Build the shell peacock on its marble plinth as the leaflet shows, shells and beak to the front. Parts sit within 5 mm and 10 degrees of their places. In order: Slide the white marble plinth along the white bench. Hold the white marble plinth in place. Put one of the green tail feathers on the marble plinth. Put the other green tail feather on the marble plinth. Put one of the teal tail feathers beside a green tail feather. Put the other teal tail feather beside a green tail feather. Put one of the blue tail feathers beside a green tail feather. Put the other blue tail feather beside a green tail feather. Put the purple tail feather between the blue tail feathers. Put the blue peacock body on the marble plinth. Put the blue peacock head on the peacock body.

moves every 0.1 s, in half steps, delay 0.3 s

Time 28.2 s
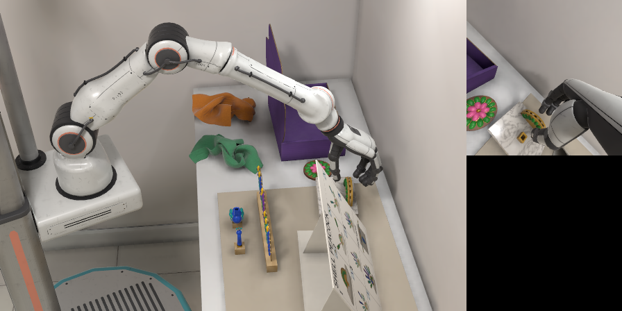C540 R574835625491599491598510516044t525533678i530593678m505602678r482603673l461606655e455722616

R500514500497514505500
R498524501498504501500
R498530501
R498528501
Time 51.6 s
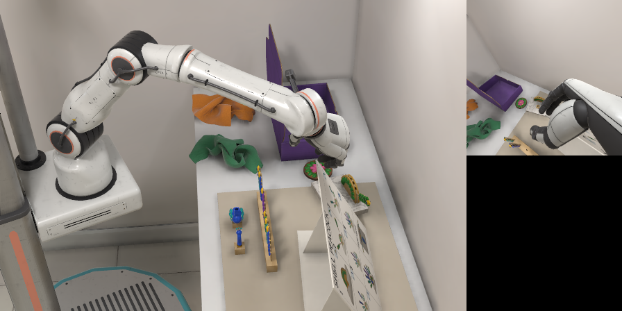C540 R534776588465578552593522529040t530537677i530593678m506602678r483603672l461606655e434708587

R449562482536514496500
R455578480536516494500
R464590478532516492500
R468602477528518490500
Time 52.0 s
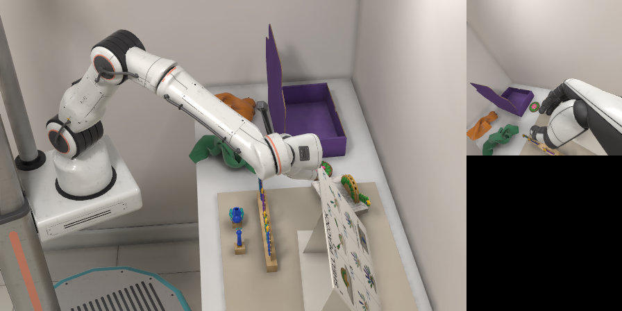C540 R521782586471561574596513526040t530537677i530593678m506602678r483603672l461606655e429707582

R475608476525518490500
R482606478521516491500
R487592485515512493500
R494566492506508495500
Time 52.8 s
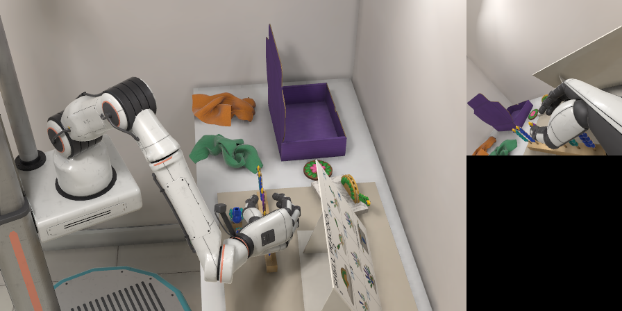C540 R513820578495534594600495507040t530537677i530593678m506602678r483603672l461606655e436726562

hold
hold
hold
hold
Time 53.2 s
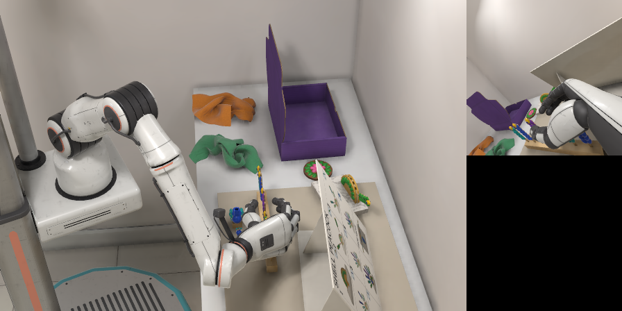C540 R513821578495534594600495507040t530537677i530593678m506602678r483603672l461606655e436726562

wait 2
R501500502
hold
R498498501
hold
R498502501
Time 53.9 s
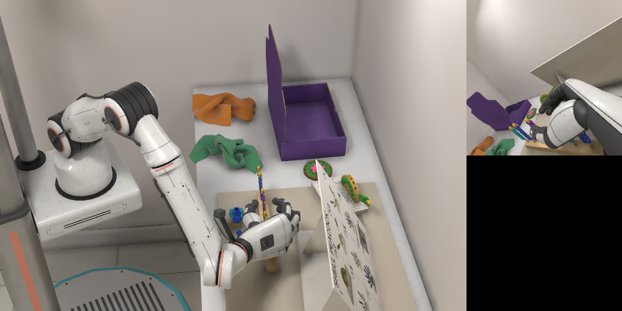C540 R513821578495534594600495507040t530537677i530593678m506602678r483603672l461606655e437727562

R500528500498500501500
R499552498
R498556501
R498546501
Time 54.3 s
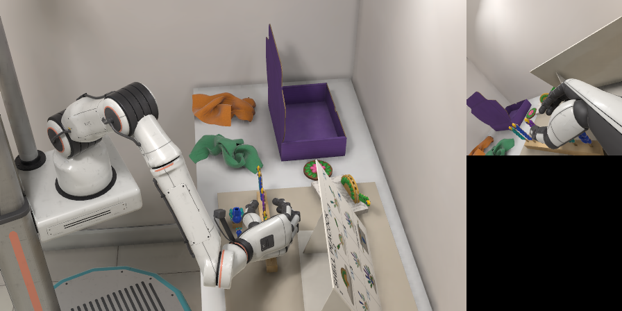C540 R513823578495535594600495507040t530537677i530593678m506602678r483603672l461606655e437728561

R498534501
R498522501
R498512501
R498504501
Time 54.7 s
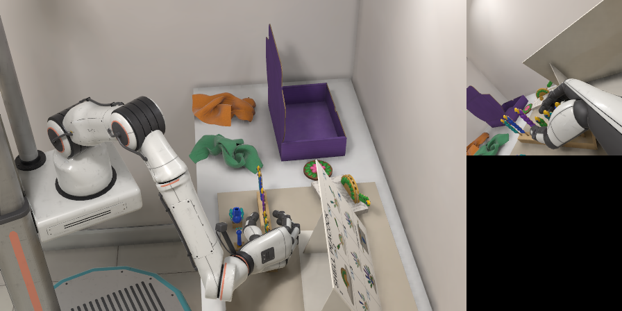C540 R513834578495534594600496507040t530537677i530593678m506602678r483603672l461606655e440735558

R498502501
hold
hold
hold
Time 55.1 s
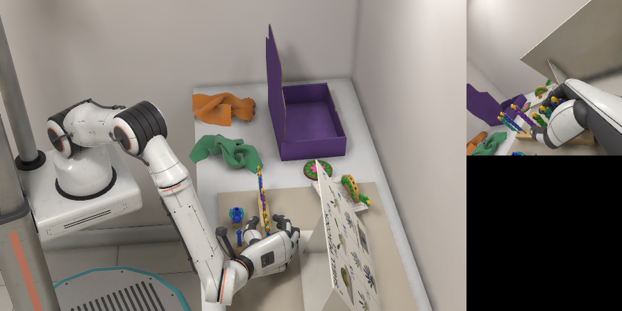C540 R513836578495535594600496507040t530537677i530593678m506602678r483603672l461606655e441736557

Rt499517500i500489498
hold
Rt499515499i500489498
Ri500489497
Rt500502500i499489497
Rt501506499i499489497
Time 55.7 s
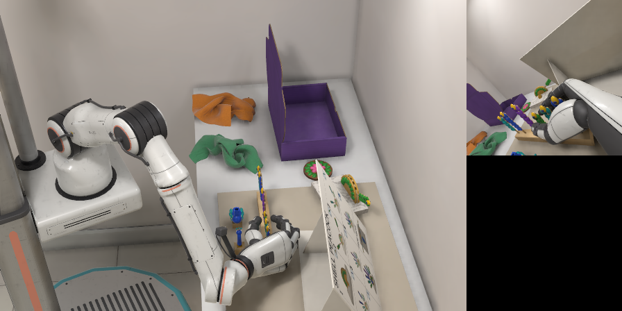C540 R513836578495535594600496507021t529551678i530583677m506602678r483603672l461606655e441736557

Rt501512497i499489497
Rt502517495i500488496
Rt502519493i499486494
Rt502519493i499485493
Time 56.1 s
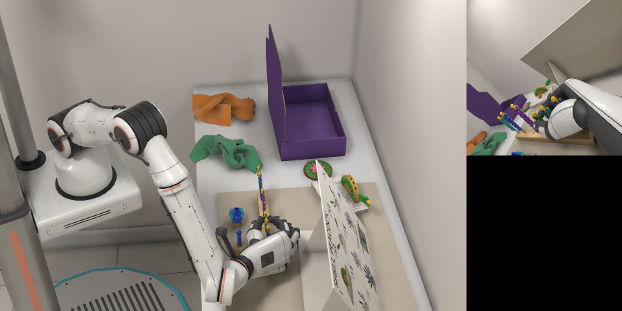C540 R513836578495535594600496507018t529551678i530577676m506602678r483603672l461606655e441736557

Rt503520493
hold
hold
R498494501
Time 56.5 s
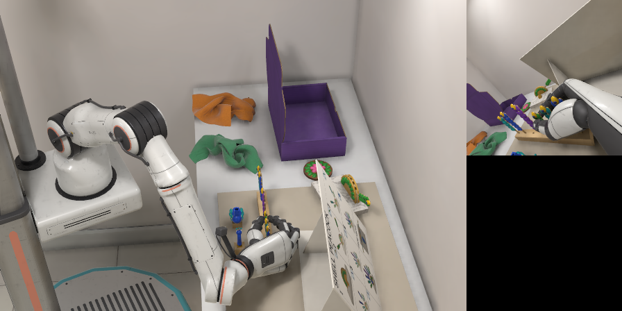C540 R513836578495535594600496507016t530553677i531577676m506602678r483603672l461606655e441736557

R498488501
R498480501
R498472501
R498464501499500498500
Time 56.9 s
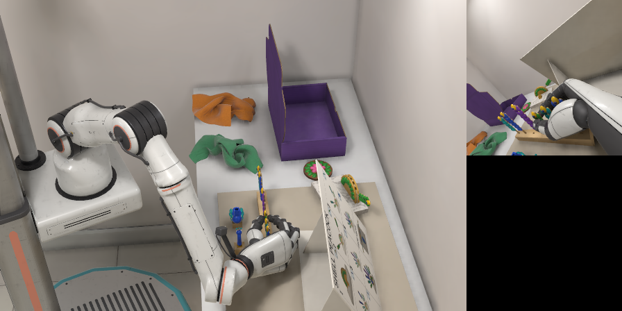C540 R513835578495535594600496507016t530553677i531577676m506602678r483603672l461606655e441736557

R498456501
R498446501
R498442501
R498450501
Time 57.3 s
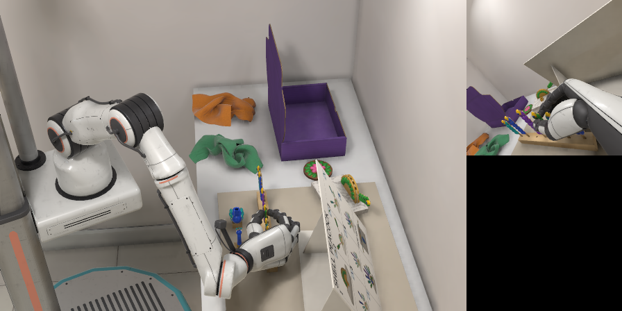C540 R513828578495535593600495507016t530553677i531577676m506602678r483603672l461606655e438730560

R500464500
R500478500
R500488503
hold
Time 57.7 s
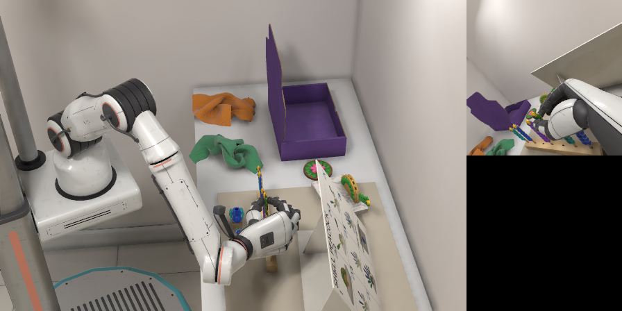C540 R513817578495535593600495507016t530553677i531577676m506602678r483603672l461606655e435724563

hold
R498498501
hold
hold
R499476506
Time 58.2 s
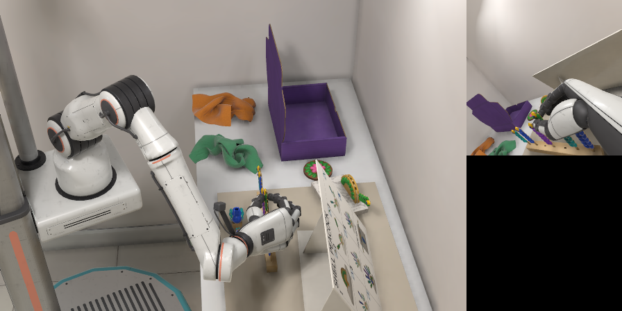C540 R513816578495535594600495507016t530553677i531577676m506602678r483603672l461606655e435723563

R503450513497500500500
R509428529490498498500
R514414545486496499500
R518410553483496498500
R522408557482496497500
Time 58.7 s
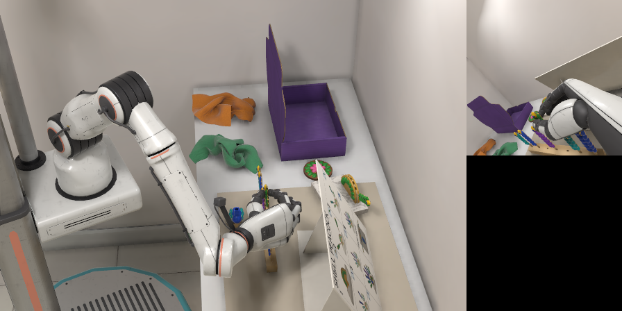C540 R514809580495537593600495507016t530553677i531577676m506602678r483603672l461606655e432717569

R524414561479496497500
R528418565479496497500
R531422573478496495500
R535430577475494495500
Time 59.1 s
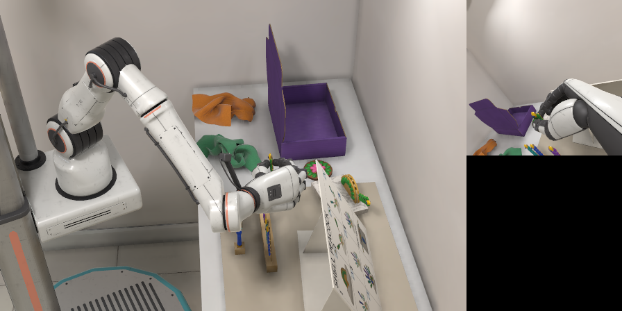C540 R518790591493549587599495511016t530553677i531577676m506602678r483603672l461606655e424704584

R540446583472494494500
R547460588469496494500
R550484591469496494500
R554504590469496494500
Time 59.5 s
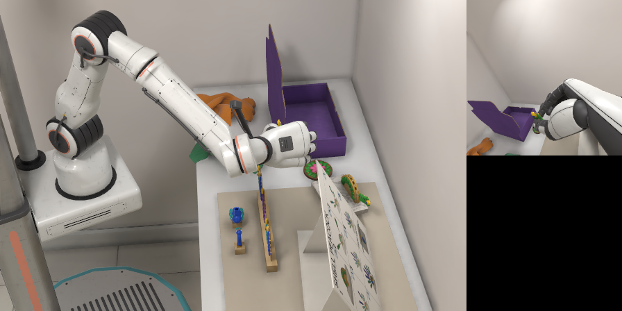C540 R526776606491564576599494516016t530553677i531577676m506602678r483603672l461606655e417697597

R553528583469496494500
R551544577472496494500
R547558570475496495500
R545568564476496493500
